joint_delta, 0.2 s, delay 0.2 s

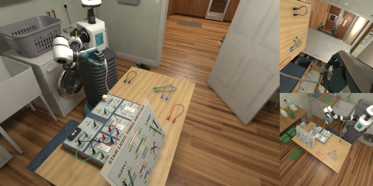R joints 79 42 68 98 -101 -115, 617 -364 372, 87 39 -32, -41 91 0, 1, tips 19 35 106, 18 57 108, 7 45 63, -10 44 55, -22 42 51. Torso joints 288. Base. Camera 1222 -818 830, -46 58 -67, 77 64 3

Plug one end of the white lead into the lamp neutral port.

R529486476492487494499t500508496i501493496m500500500r500500500l500500500 B500500500
